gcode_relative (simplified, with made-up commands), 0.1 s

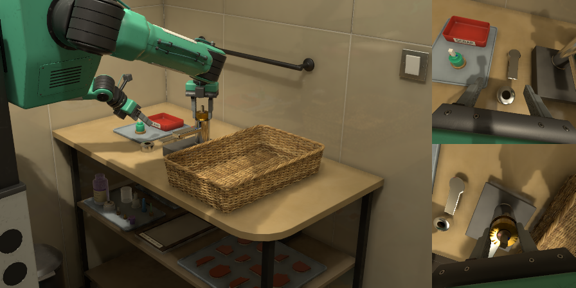R 688 62 149, 0 0 -100, 56 -83 0, 46. L 559 250 116, 71 -4 -71, -5 -100 1, 76. Base. Camera -595 -1286 771, 66 66 -37, 71 -71 0

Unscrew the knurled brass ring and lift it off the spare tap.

T1 G91 G1 X0.0 Y0.0 Z0.0 A0.0 B0.0 C0.0 S36.3
